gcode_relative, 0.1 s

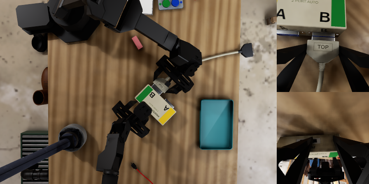R 274 83 28, 45 35 -82, -62 79 -1, 44. L 367 160 23, -45 -34 -83, -61 79 1, 61. Camera 257 174 881, 2 -4 -100, 99 -13 2

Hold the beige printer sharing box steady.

T1 G91 G1 X0.0 Y0.0 Z0.0 A0.0 B0.0 C0.0 S44.1
T2 G91 G1 X-0.5 Y-0.3 Z-0.2 A0.0 B0.0 C0.0 S56.1
